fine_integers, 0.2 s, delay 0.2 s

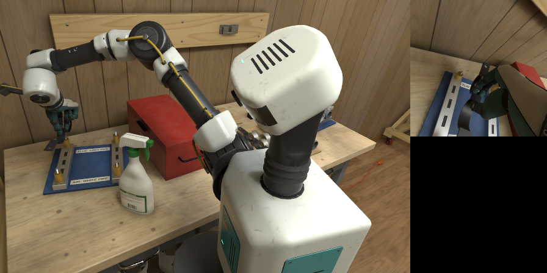R 458 -571 179, 4 -4 -100, -20 -98 3, 12, tips 15 32 125, 24 59 126, 6 60 125, -10 43 56, -22 42 51. Base. Camera 238 278 666, -25 -81 -53, -96 25 8
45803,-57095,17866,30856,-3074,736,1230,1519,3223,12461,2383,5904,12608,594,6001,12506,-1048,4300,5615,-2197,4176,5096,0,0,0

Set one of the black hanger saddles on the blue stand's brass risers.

47845,-58375,10703,31424,292,45,0,1858,5122,11852,2181,4798,12207,542,5337,12215,-1070,4328,5605,-2157,4177,5092,-14,2,0
